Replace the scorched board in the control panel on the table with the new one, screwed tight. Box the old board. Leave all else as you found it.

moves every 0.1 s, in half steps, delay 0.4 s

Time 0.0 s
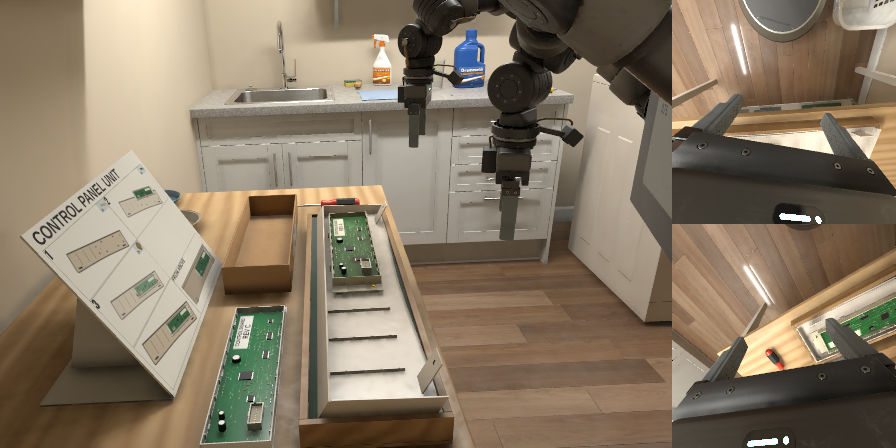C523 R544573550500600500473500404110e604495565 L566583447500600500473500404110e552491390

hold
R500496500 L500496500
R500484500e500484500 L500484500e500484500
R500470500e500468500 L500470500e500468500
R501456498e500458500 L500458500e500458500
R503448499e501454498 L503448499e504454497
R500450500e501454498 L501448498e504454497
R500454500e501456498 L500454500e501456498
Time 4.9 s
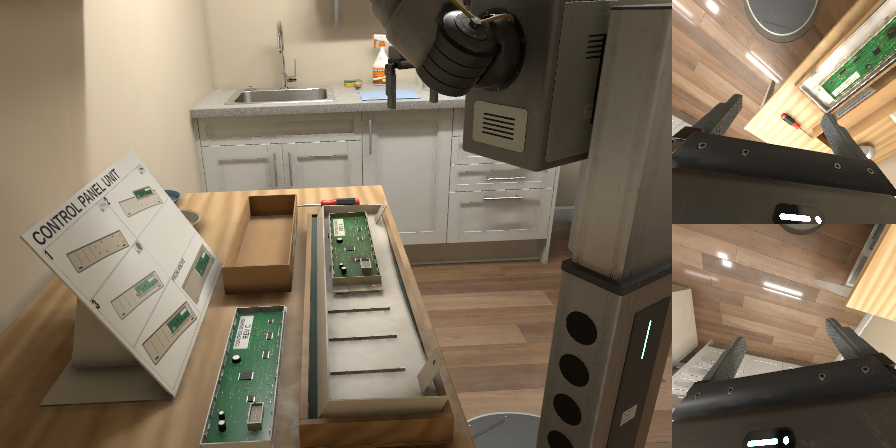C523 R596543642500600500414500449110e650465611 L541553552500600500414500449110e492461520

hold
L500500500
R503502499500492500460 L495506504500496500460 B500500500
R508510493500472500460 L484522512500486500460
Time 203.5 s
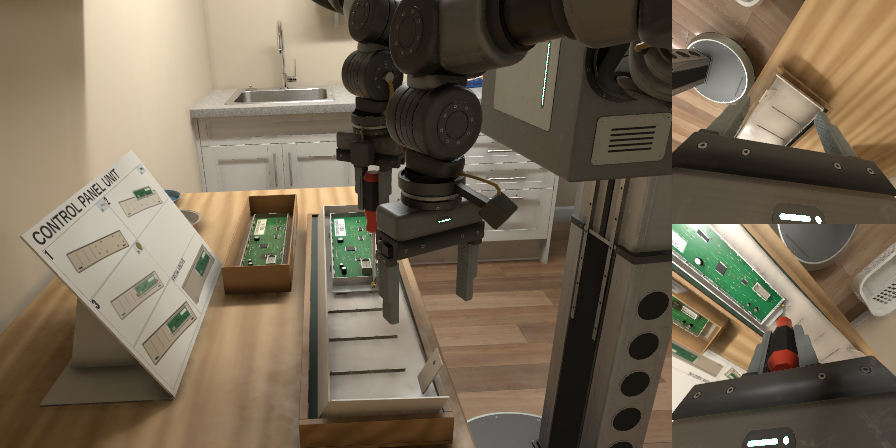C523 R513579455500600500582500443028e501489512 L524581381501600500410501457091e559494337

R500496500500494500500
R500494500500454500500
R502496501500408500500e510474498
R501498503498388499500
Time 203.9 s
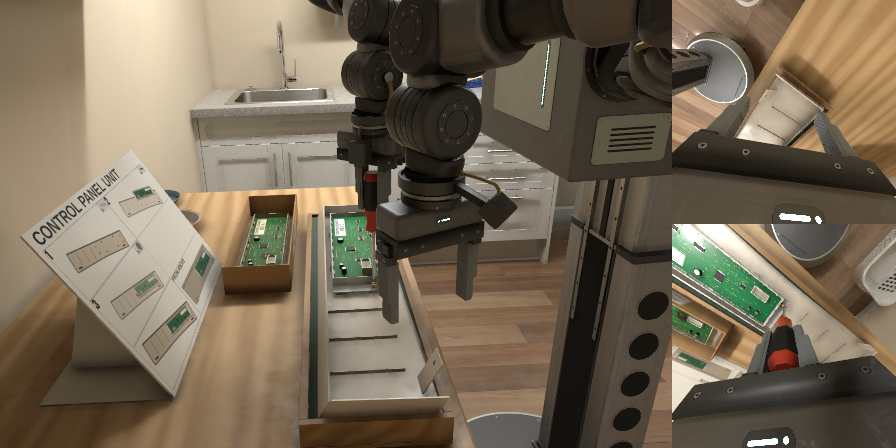C523 R513579456501600500579499439028e501490512 L524581381501600500410501457091e559494337

R499498502498388499500
R497498501500388500500e512474495
R497500501500388500500
R498500499497386501500
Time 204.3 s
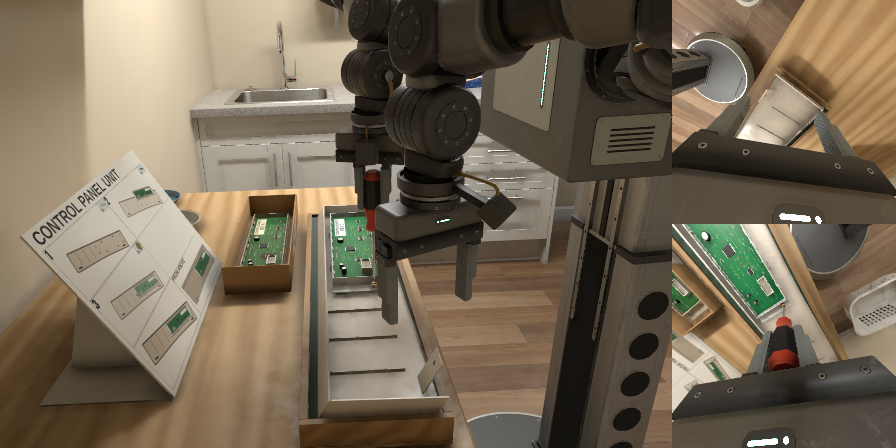C523 R513578456501600500600499492028e502486512 L524581381501600500410501457091e559494337

R500498500497384501500e516472495
R500498500498384499500
R500498500500386500500
R500500500499388502500
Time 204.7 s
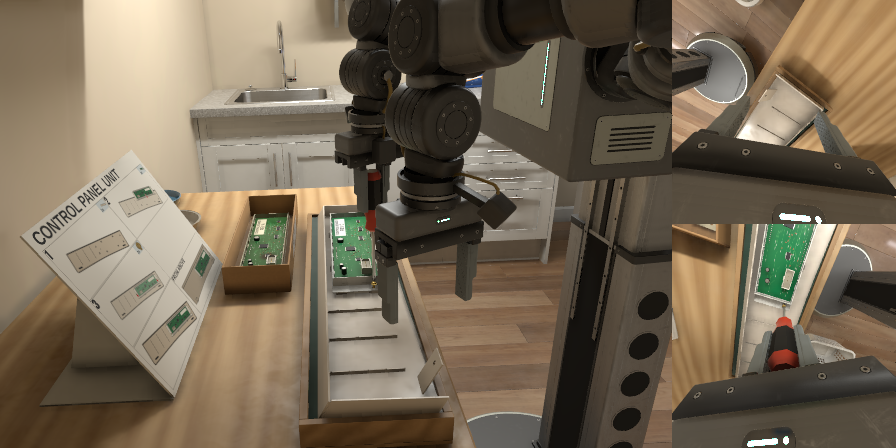C523 R512578456501600500579499561028e504482511 L524581381501600500410501457091e559494337

R498500499498386499500e519474490
R500500500498386499500
R500498500497384501500
R501498498498386499500
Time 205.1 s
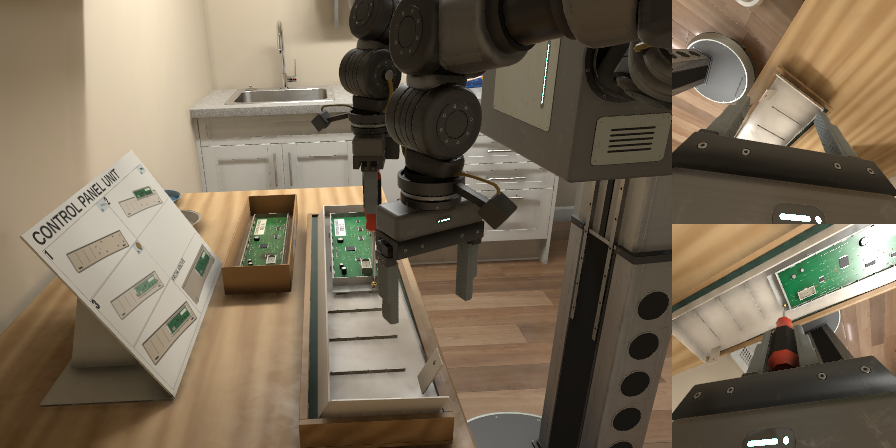C523 R512578455501600500493500600028e508476509 L524581381501600500410501457091e559494337

R501498498498386499500e507494495
R501498498497388501500e500502500
R500500500497386501500e497502501
R500500500500386500500e499502497
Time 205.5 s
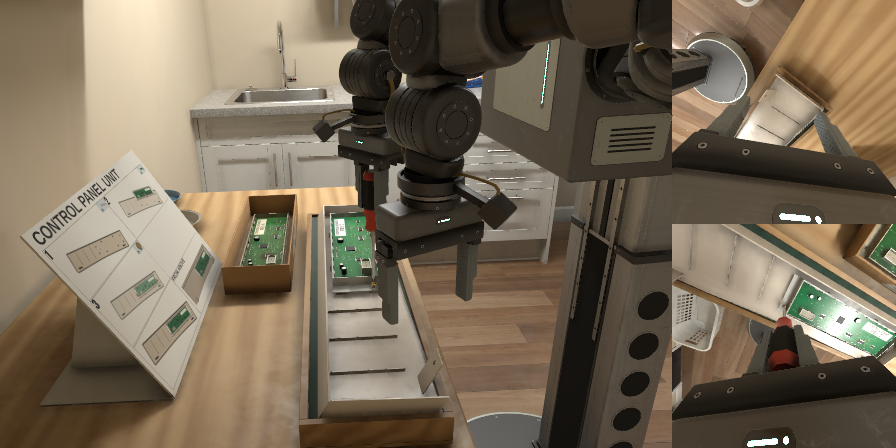C523 R512578455501600500419501559028e512471507 L524581381501600500410501457091e559494337

R502500501500386500500e501502498
R503498499498386499500e500500500
R502498501498386499500e500498500
R501500503500384500500e500500500
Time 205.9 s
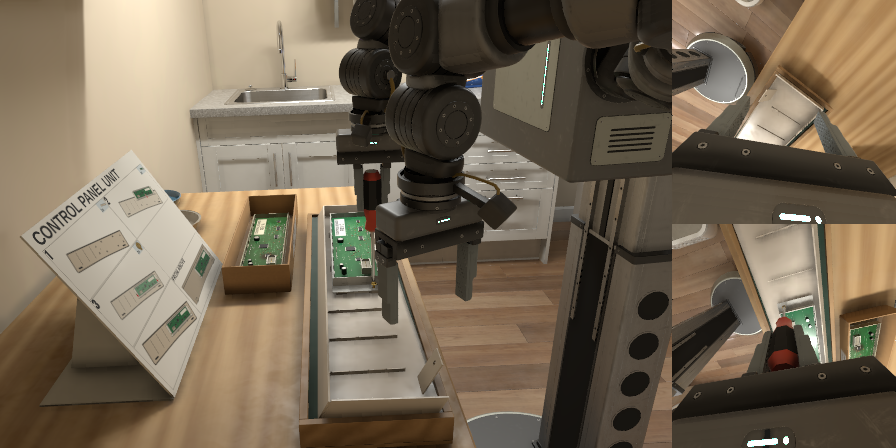C523 R512578455501600500403501478028e512471507 L524581381501600500410501457091e559494337

R501500503500394500500e500502500
R502504501498434499500
R500510500500486500500
R500508500500546500500
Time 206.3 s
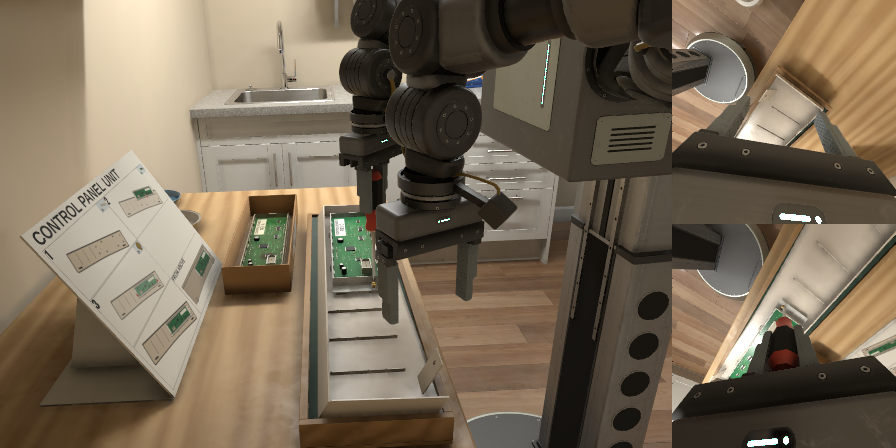C523 R513578455501600500455501411028e512471507 L524581381501600500410501457091e559494337

R500506500502594501500
R498506499500616500500
R497506501500620500500
R497506501500622500500
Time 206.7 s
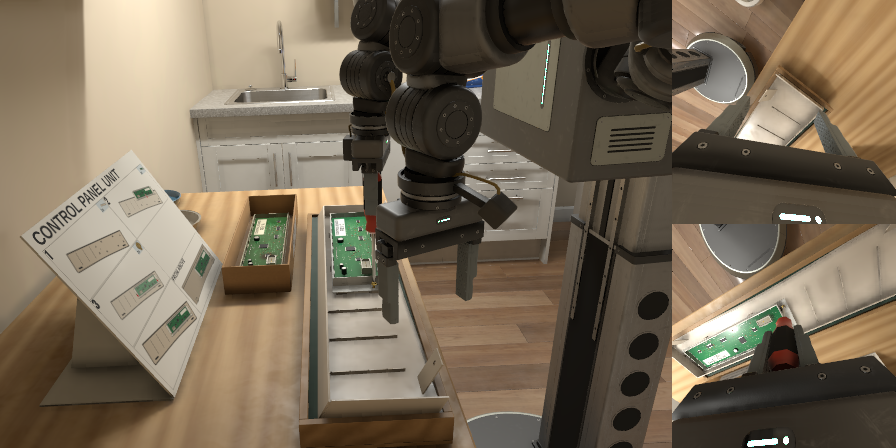C523 R513579455501600500468501405028e511472507 L524581381501600500410501457091e559494337

R499506502500622500500
R499506502500622500500
R499506502500620500500e486526506
R499506502501620498500
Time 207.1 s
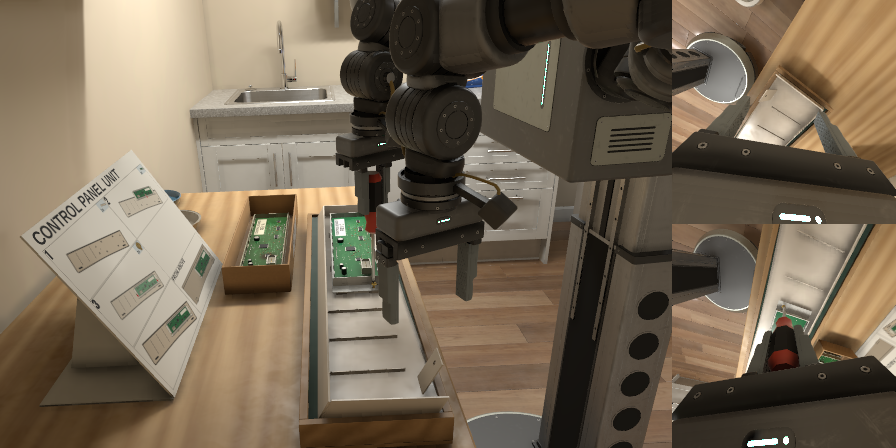C523 R512579455501600500407501464028e507478509 L524581381501600500410501457091e559494337

R500506500501620498500
R500506500500620500500e489522503
R502506501500622500500e493514505
R502506501500622500500
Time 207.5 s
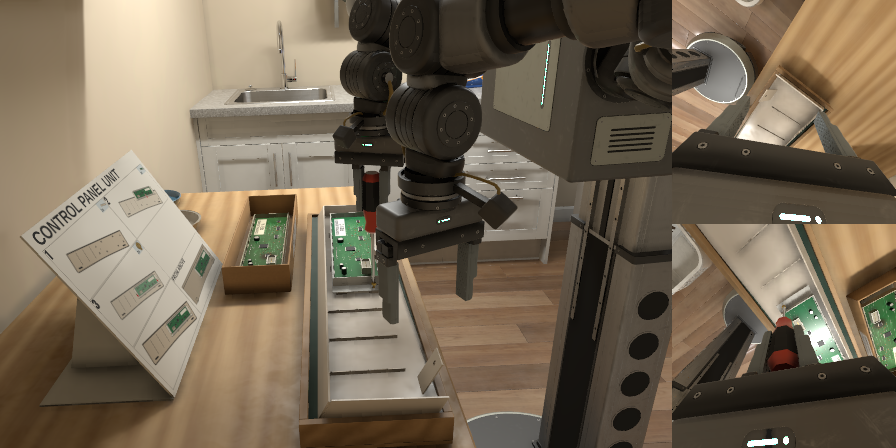C523 R512579455501600500414500551028e504483511 L524581381501600500410501457091e559494337

R502506501500622500500
R500506500500620500500e493512505
R500506500498620499500e496506503
R502506501500620500500e495508504
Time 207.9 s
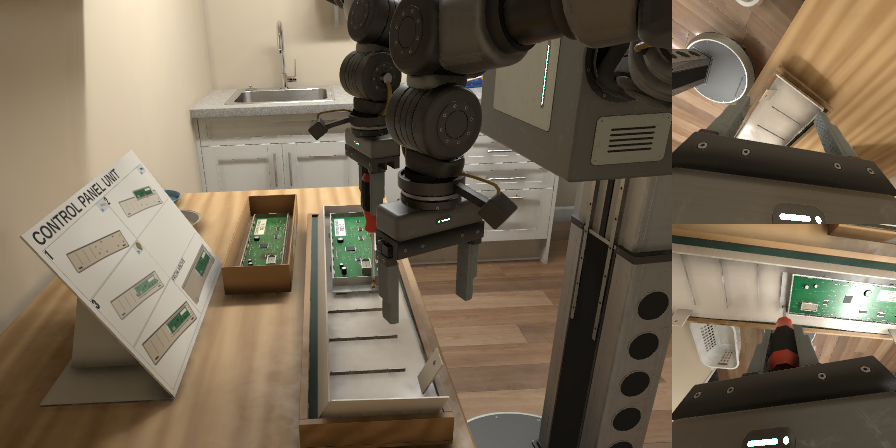C523 R512579455500600501486499599028e502487511 L524581381501600500410501457091e559494337

R502506501500620500500e499502502
R500506500500620500500
R501506498500622500500e500500500
R501506498500620500500e500498500
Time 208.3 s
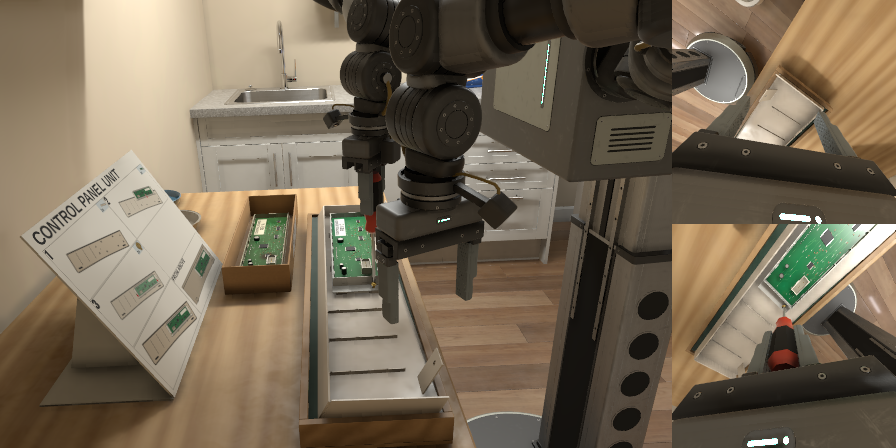C523 R512579456501600501569499573028e501489512 L524581381501600500410501457091e559494337

R503506499500620500500
R501506498500620500500e496510503
R500506500500612500500e500500500
R500506500500570500500
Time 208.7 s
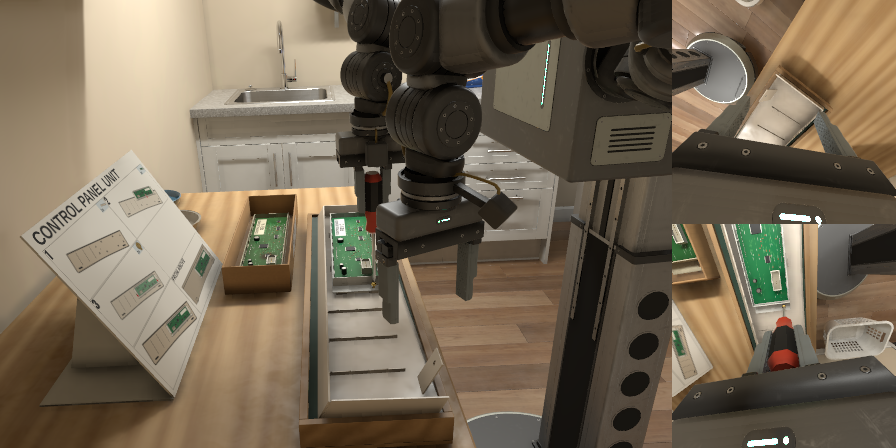C523 R513579456501600501600499492028e501488512 L524581381501600500410501457091e559494337

R500506500500526500500
hold
hold
R500500500
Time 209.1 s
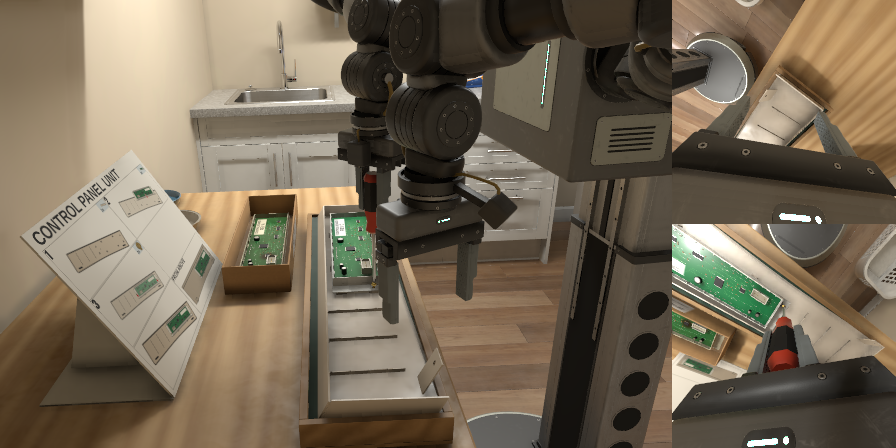C523 R513579455501600501570500429028e501489512 L524581381501600500410501457091e559494337

R500496500498494499500
R499494502498452499500
R501496503498406499500e510476498
R501498503499386502500
R500498500499384502500
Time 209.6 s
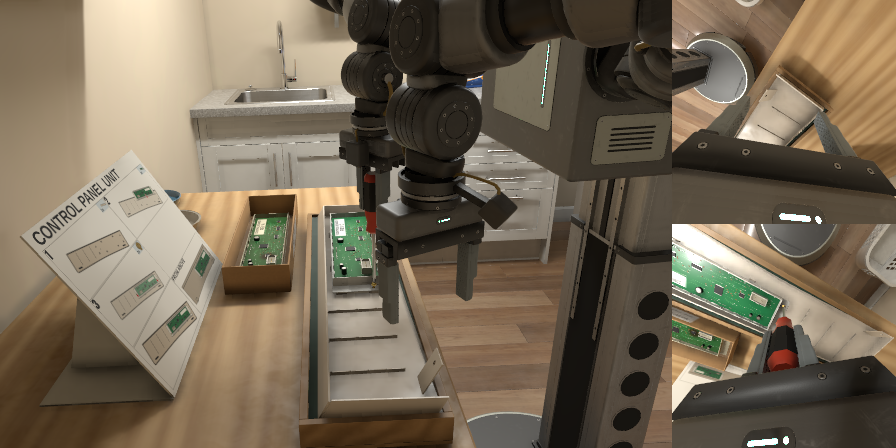C523 R513579455501600500567500426028e501489512 L524581381501600500410501457091e559494337

R500498500498382499500
R497500501498382499500e514474496
R497500501498384499500
R499498502500382500500
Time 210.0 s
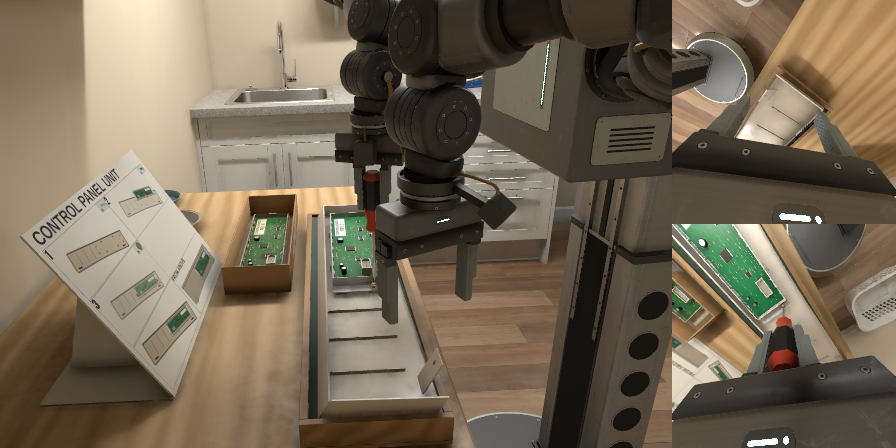C523 R513579456501600500599499486028e503484511 L524581381501600500410501457091e559494337

R500498500497382501500e516474491
R500500500497382501500
R500500500498382499500
R498500499498382499500e520476488
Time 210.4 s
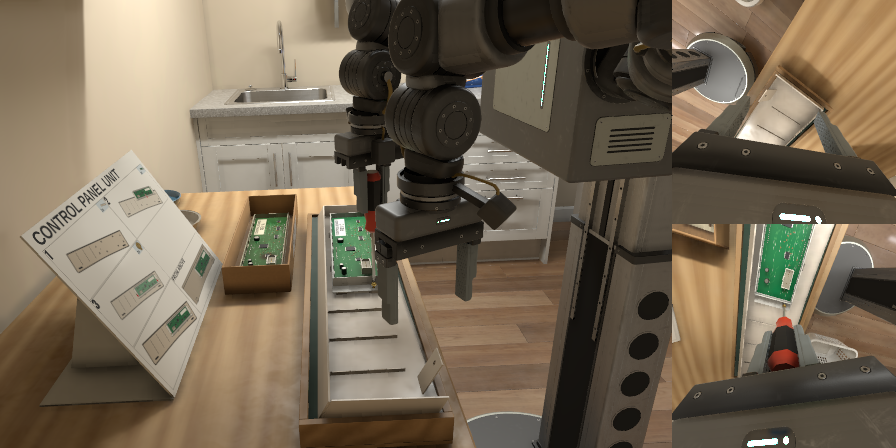C523 R512579456502600500573499568028e506479510 L524581381501600500410501457091e559494337

R498498499497380501500
R501498498499382502500
R501498498500382500500e505496496
R501498498498382499500
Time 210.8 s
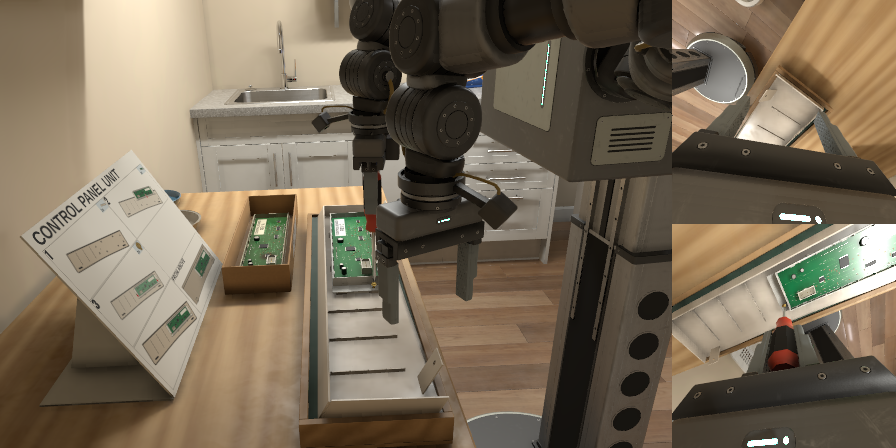C523 R512579455502600500493500600028e510474508 L524581381501600500410501457091e559494337

R500500500498382499500e499500502
R500500500498382499500e495506502
R503500499498382499500e497502501
R502500501498382499500e500500500
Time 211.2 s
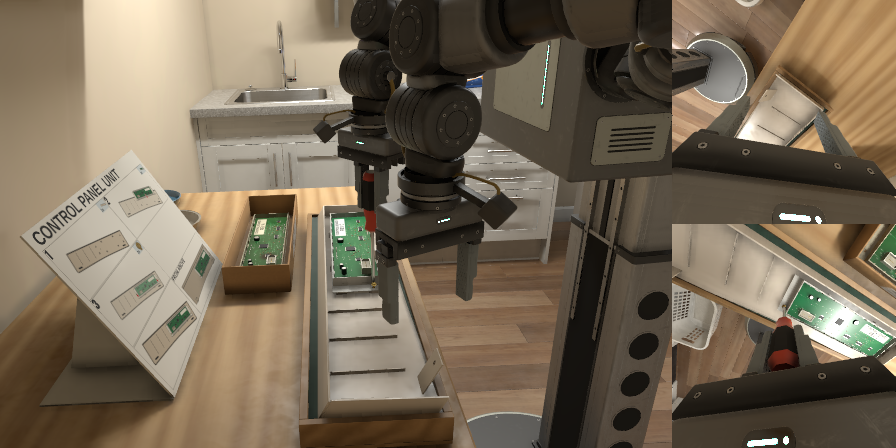C523 R512578455501600500417501556028e512471507 L524581381501600500410501457091e559494337

R502500501499382502500e503500499
R502498501497382501500e500500500
R502498501498382499500e501498498
R502500501500390500500
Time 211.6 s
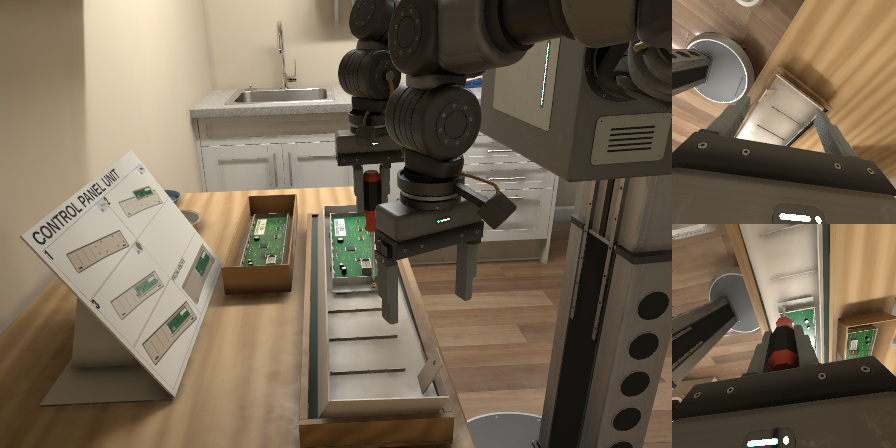C523 R512579455501600500404501470028e512472507 L524581381501600500410501457091e559494337

R502506501500432500500e503502495
R502508501500484500500e489518503
R500506500500546500500e478528511
R498506499500594500500
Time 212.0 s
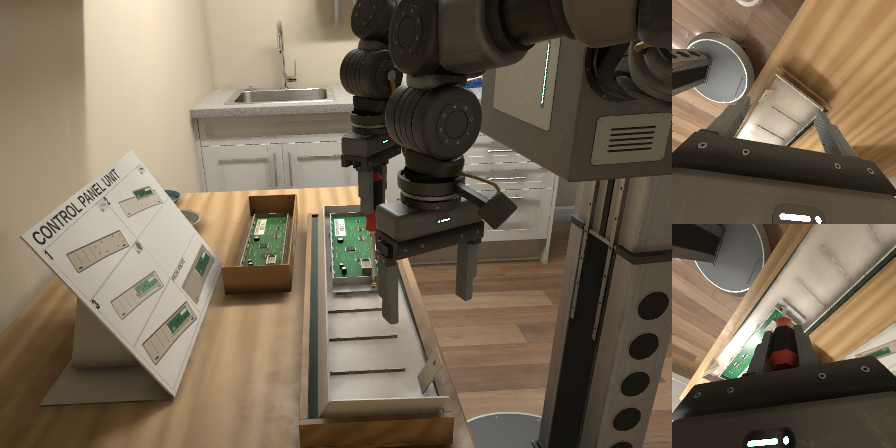C523 R513579455501600500462500407028e512471506 L524581381501600500410501457091e559494337

R497506501500616500500
R497506501500620500500
R497506501500622500500
R499506502500622500500
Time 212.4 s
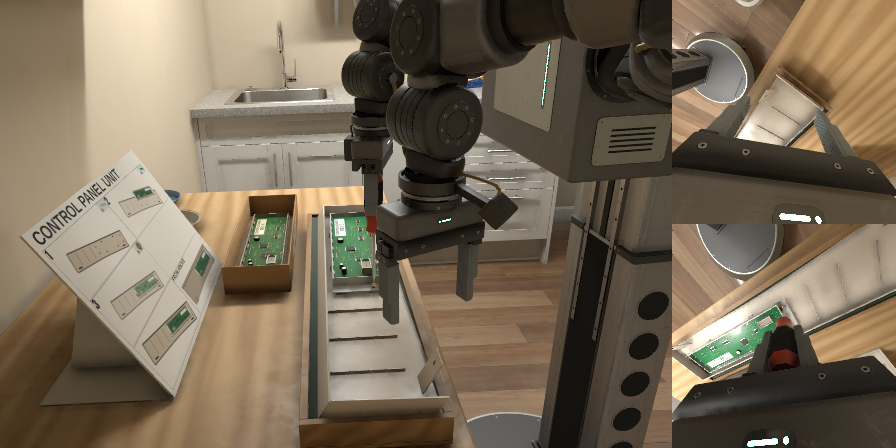C523 R513579455500600501458501409028e509475507 L524581381501600500410501457091e559494337

R499506502500622500500
R499506502500620500500
R499506502501620498500e486528506
R499506502501620498500e491518504
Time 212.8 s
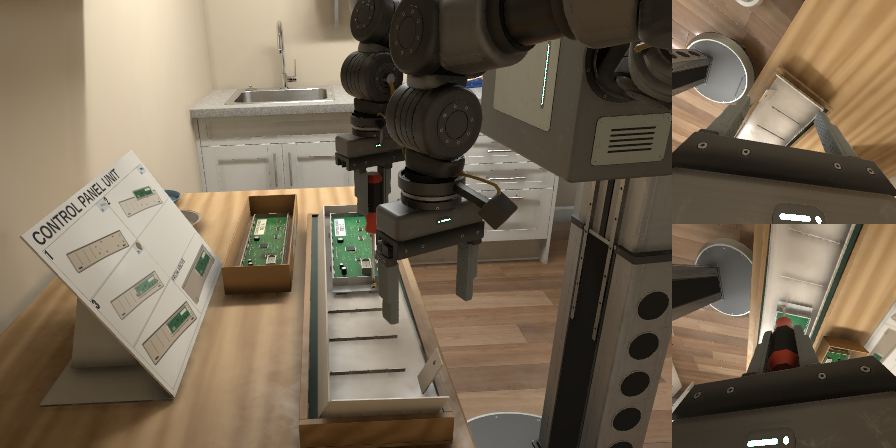C523 R512579455501600500403501475028e505481510 L524581381501600500410501457091e559494337

R500506500500620500500
R502506501500620500500e491520504
R502506501500620500500
R500506500500620500500e493514505
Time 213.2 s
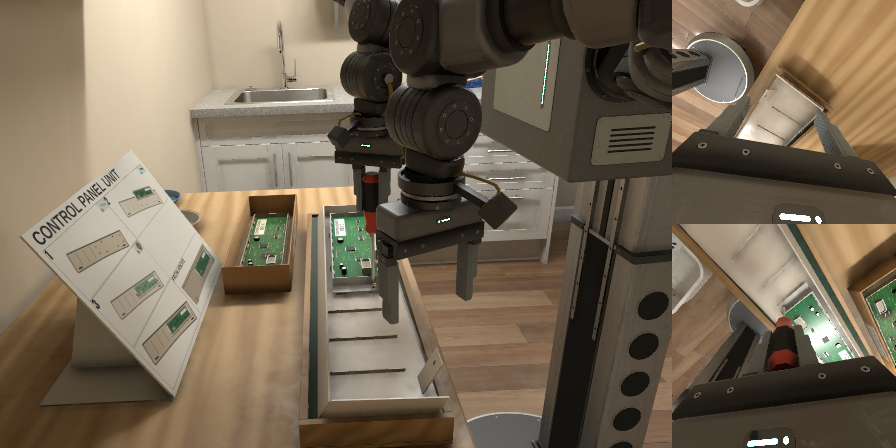C523 R512579455501600500420500561028e503485511 L524581381501600500410501457091e559494337

R500506500501622498500e496506503
R500506500500622500500e496506503
R502506501500620500500e499502502
R502506501500620500500
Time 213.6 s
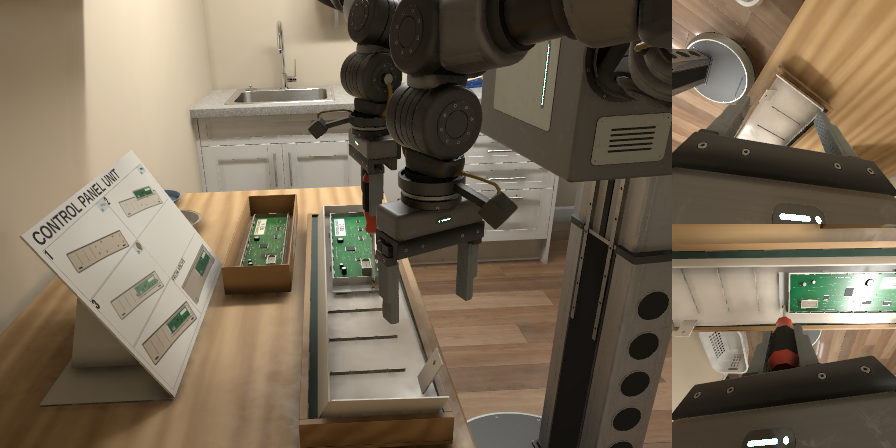C523 R512579456500600500485500599028e501488512 L524581381501600500410501457091e559494337

R502506501500620500500e499502502
R500506500500620500500e500500500
R501506498500620500500e498504499
R501506498500620500500e501500498
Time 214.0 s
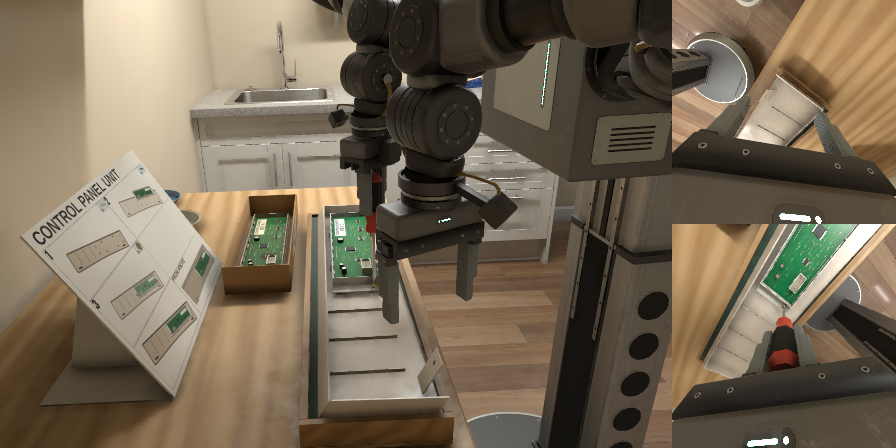C523 R512579456501600501576499565028e501489512 L524581381501600500410501457091e559494337

R501506498500620500500
R501506498500612500500
R500506500500572500500
hold
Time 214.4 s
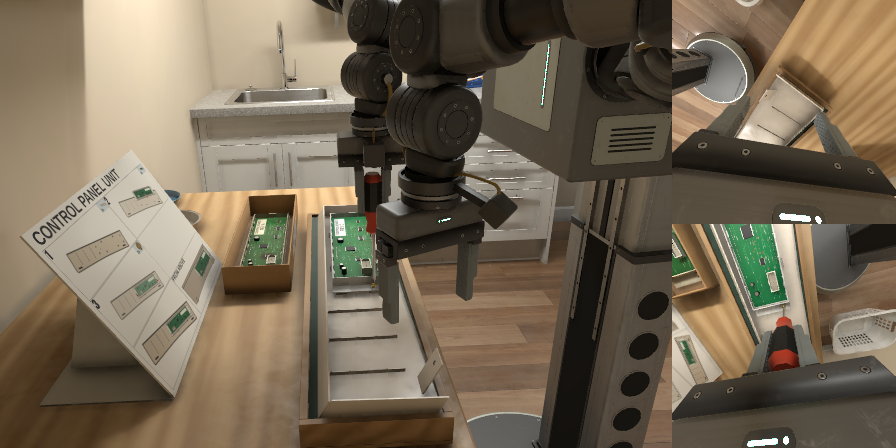C523 R513579456501600500598499481028e501488512 L524581381501600500410501457091e559494337

R500506500
hold
hold
R500500500
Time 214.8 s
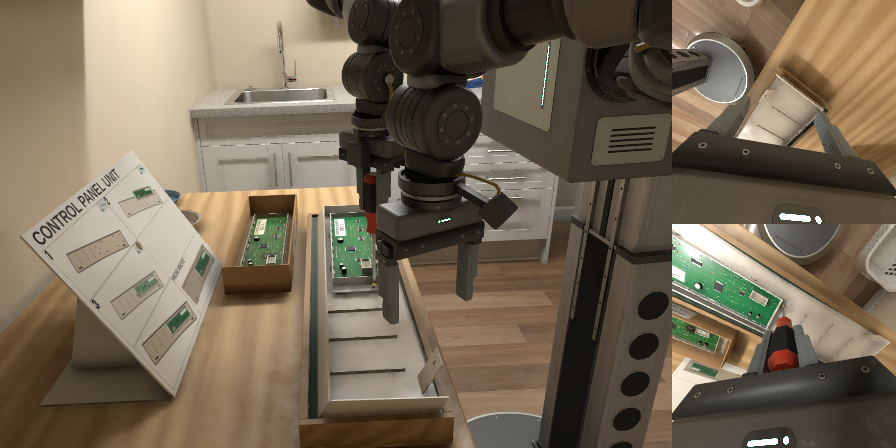C523 R513579455501600501567500426028e500491512 L524581381501600500410501457091e559494337

R500496500498494499500
R499494502498452499500e505482503
R499496502500406500500
R502498501500386500500
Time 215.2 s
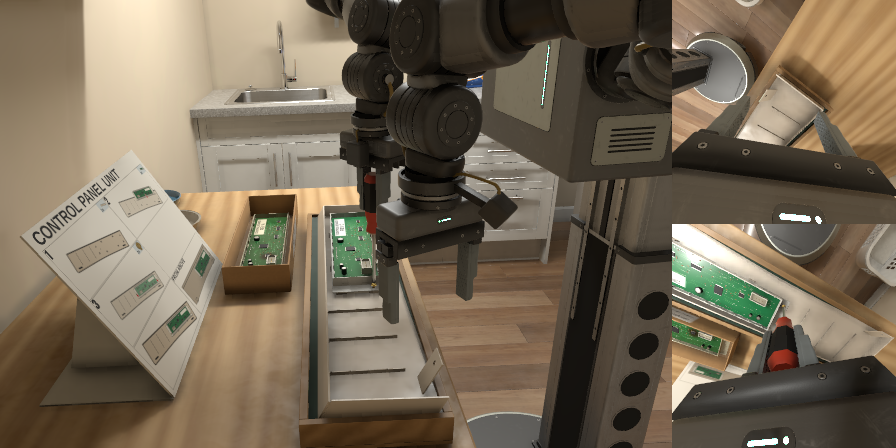C523 R513579455501600501567500426028e500491512 L524581381501600500410501457091e559494337

R500498500498382499500e511474497
R497500501498382499500
R497500501498384499500
R499498502497384501500e514472496
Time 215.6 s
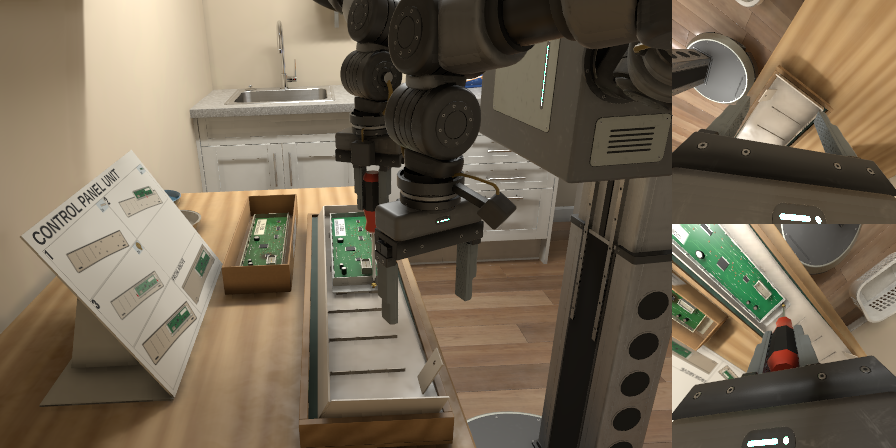C523 R513579456501600500597499475028e502487512 L524581381501600500410501457091e559494337

R499498502497382501500
R500498500500382500500
R501500498500384500500
R498500499497382501500e518474492
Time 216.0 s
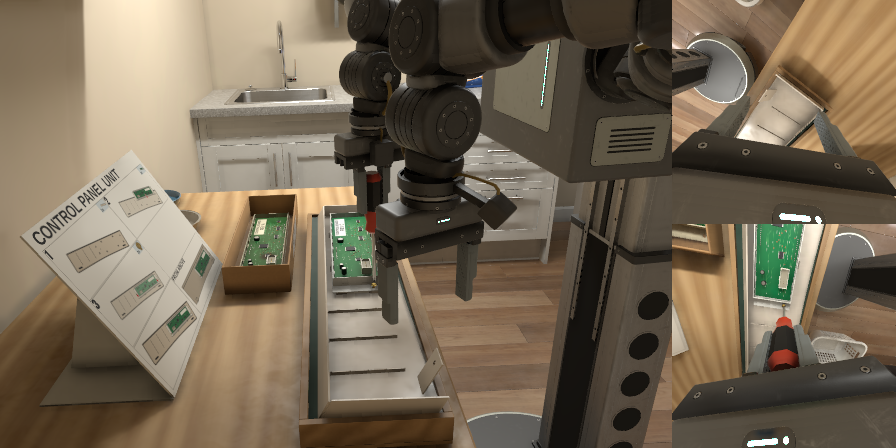C523 R512579456501600500581499559028e504482511 L524581381501600500410501457091e559494337

R500500500498382499500
R500498500498382499500
R500498500497382501500
R500498500498382499500
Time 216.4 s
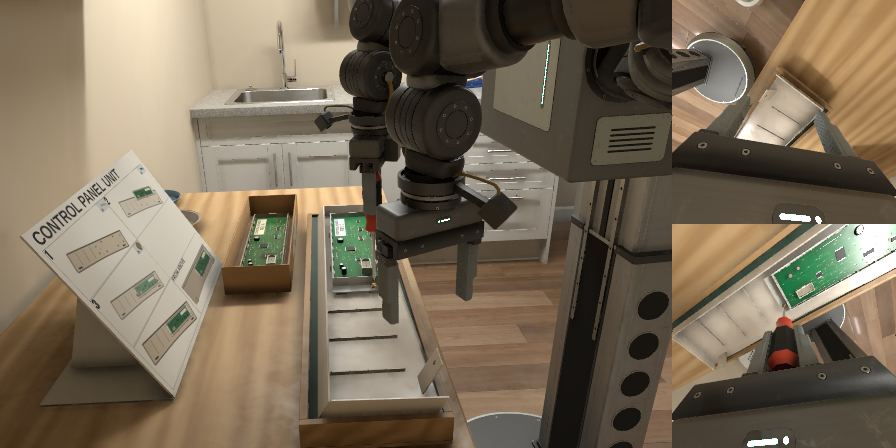C523 R512579455501600500504500600028e508477509 L524581381501600500410501457091e559494337

R501498498498382499500e508490493
R501500498498384499500e502498496
R500500500497382501500e501500498
R502500501497382501500e501500498
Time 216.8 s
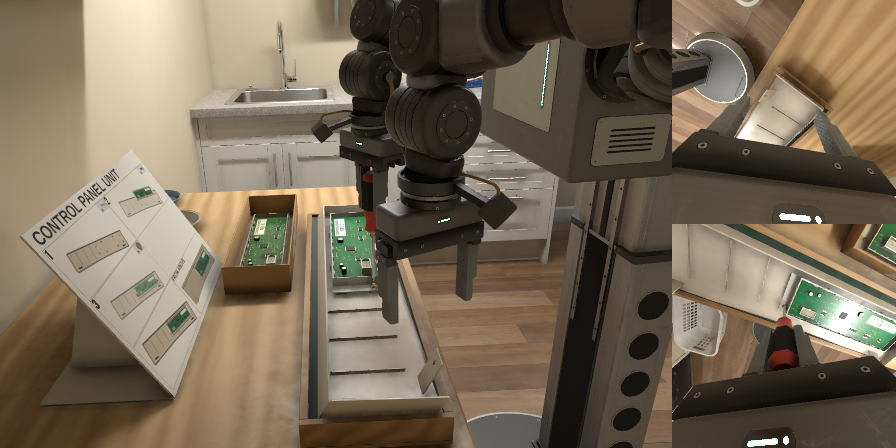C523 R512579455501600500432501573028e510473508 L524581381501600500410501457091e559494337

R502498501500384500500e501500498
R503498499500382500500e501502498
R503500499498382499500e500500500
R502500501498382499500e500498500
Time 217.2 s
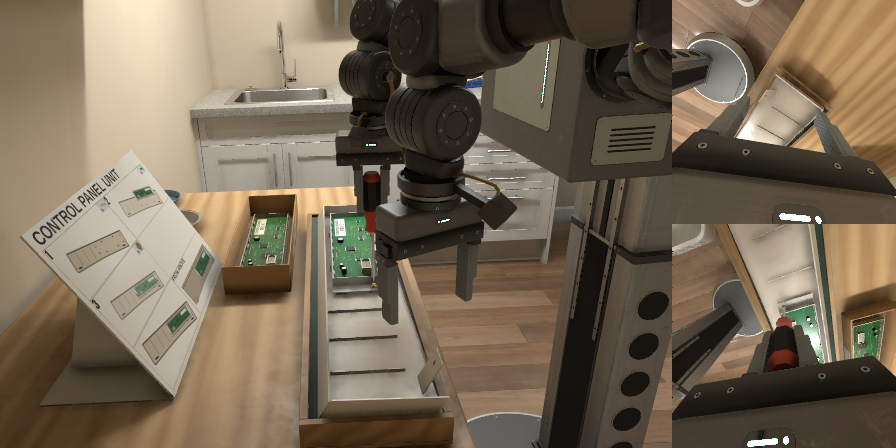C523 R512579455501600500402501482028e512472507 L524581381501600500410501457091e559494337

R501500503500388500500e500500500
R501506503500432500500
R500510500500484500500
R500506500500546500500
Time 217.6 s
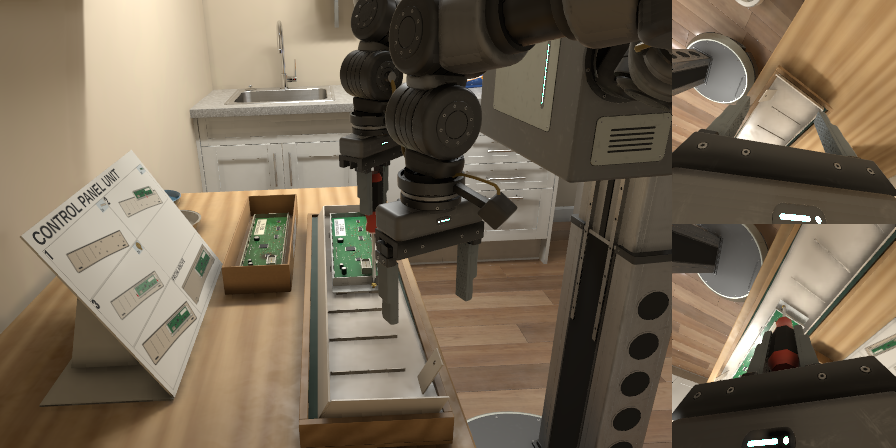C523 R513579455501600500443501418028e512472507 L524581381501600500410501457091e559494337

R500506500500594500500
R498506499500616500500
R498506499500620500500
R497506501500620500500
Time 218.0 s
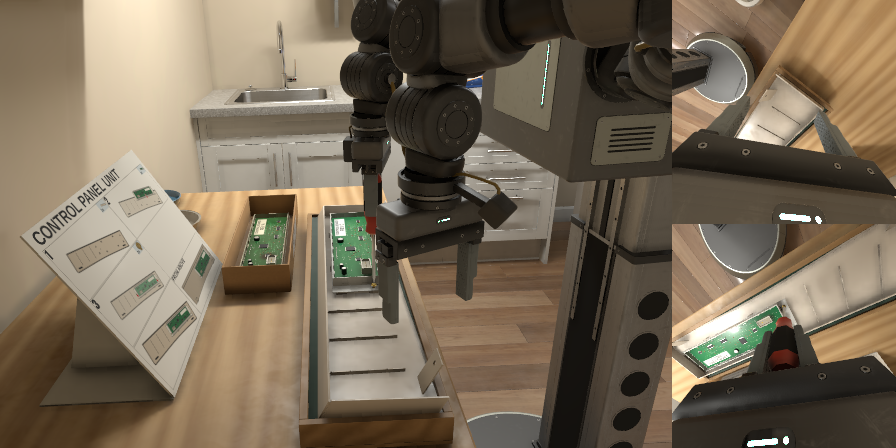C523 R513579455501600500466501406028e511473507 L524581381501600500410501457091e559494337

R497506501500620500500
R497506501500620500500e484526509
R499506502500622500500
R499506502500620500500
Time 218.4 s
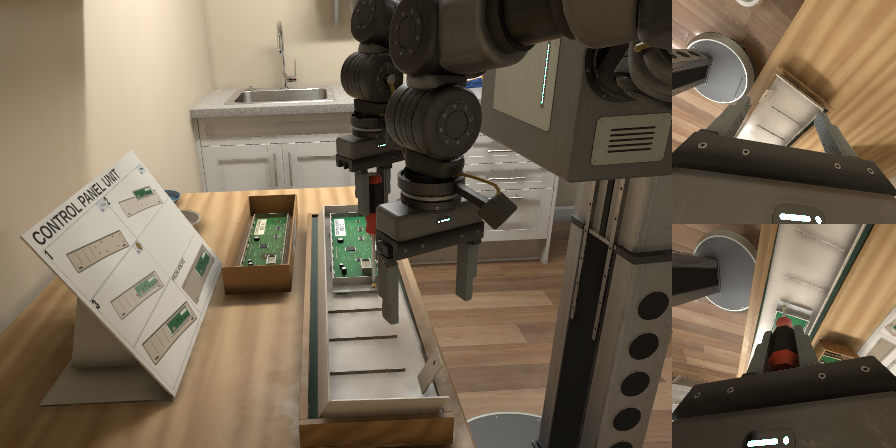C523 R512580455501600501406501465028e507479509 L524581381501600500410501457091e559494337

R499506502500620500500
R499506502501622498500e491518504
R499506502501622498500
R502506501500620500500
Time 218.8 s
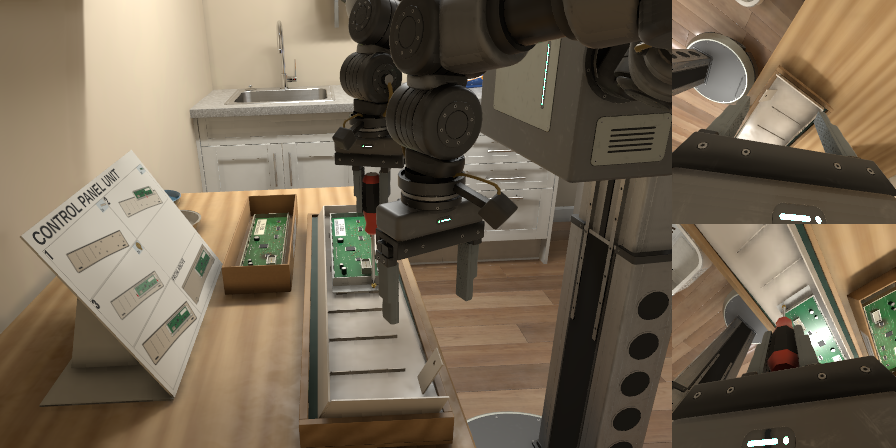C523 R512580455501600500414500551028e503484511 L524581381501600500410501457091e559494337

R502506501502620501500e489526503
R502506501501620498500e497508501
R502506501500622500500e499502502
R502506501500622500500
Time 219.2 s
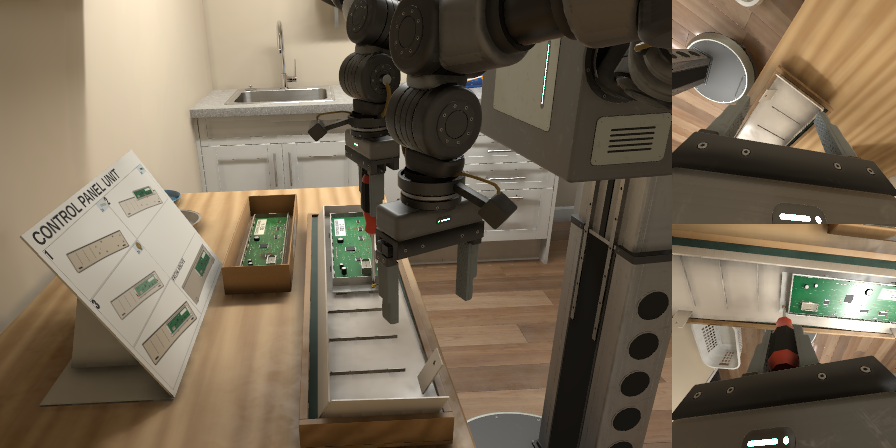C523 R512580456501600500487500599028e501488512 L524581381501600500410501457091e559494337

R502506501500620500500e497504501
R500506500501620498500
R501506498501620498500e501498498
R503506499500622500500e500500500
